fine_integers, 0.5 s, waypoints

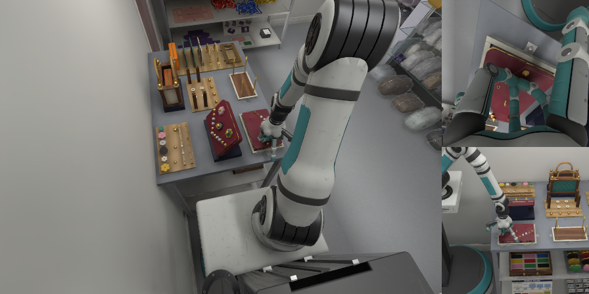R 439 -148 47, 2 -1 -100, 46 89 0, 0, tips 0 -6 130, 106 -35 135, 7 6 132, -7 5 132, -108 -35 133. Base. Head -12 60. Camera 2 174 825, 49 -10 -87, -21 -98 0
43928,-14800,4732,7319,30379,-68,0,0,-572,12967,10635,-3475,13501,678,568,13200,-659,540,13180,-10843,-3511,13323,0,0,0,-2066,10477

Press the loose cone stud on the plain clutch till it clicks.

43682,-14687,3929,7283,30527,-47,0,0,-875,13162,10929,-3531,13189,579,768,13195,-559,740,13174,-11057,-3615,13111,20,23,-5,-2066,10477
